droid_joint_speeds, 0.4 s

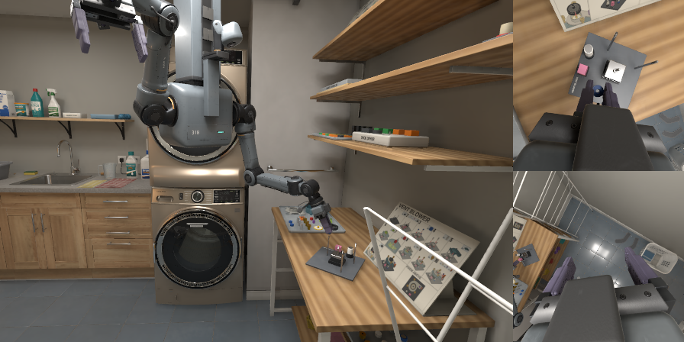R joints 152 -2 114 79 75 40 -165, 508 -500 1645, 43 0 -90, 0 -100 0, 94. L joints 0 10 2 95 1 -68 20, 526 356 1029, 45 18 -87, 35 -94 -1, 21. Torso joints 779. Base. Camera 1111 -682 1515, -71 68 -19, 69 72 3

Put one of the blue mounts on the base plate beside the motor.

[0.00, 0.00, 0.00, 0.00, 0.00, 0.00, 0.00, 0.00, 0.04, -0.01, 0.00, -0.06, -0.02, 0.01, -0.01, 1.00, 0.000, 0.000, 0.000, 0.000]
